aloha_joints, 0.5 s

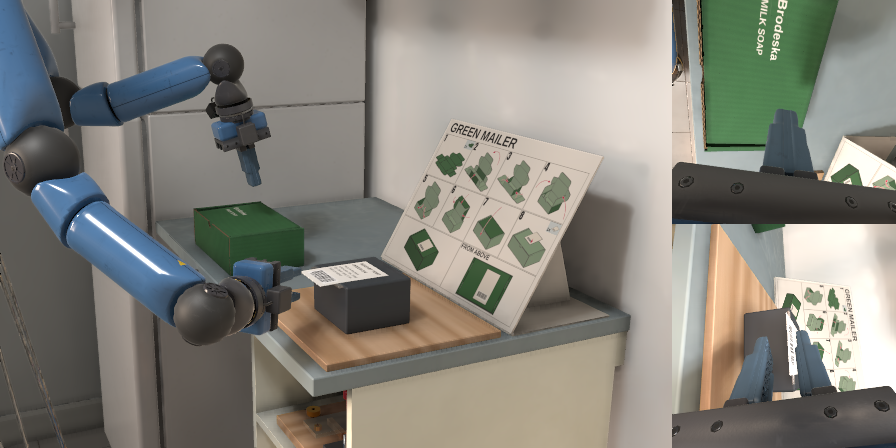R joints 58 15 51 -100 94 156, 467 -417 930, 76 63 -14, 11 9 99, 26. L joints -27 23 87 -6 -97 -64, 564 -4 996, 24 0 -97, 97 0 24, 0. Torso joints 798. Base. Camera 21 -1518 1350, 41 87 -27, 90 -43 0
[-0.472, 0.393, 1.520, -0.111, -1.700, -1.122, 0.00, 1.006, 0.263, 0.897, -1.749, 1.634, 2.719, 0.28, 0.798, 0.000, 0.000, 0.000]

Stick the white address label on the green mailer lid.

[-0.475, 0.393, 1.520, -0.112, -1.700, -1.119, 0.00, 1.005, 0.266, 0.892, -1.750, 1.633, 2.716, 0.28, 0.798, 0.000, 0.000, 0.000]
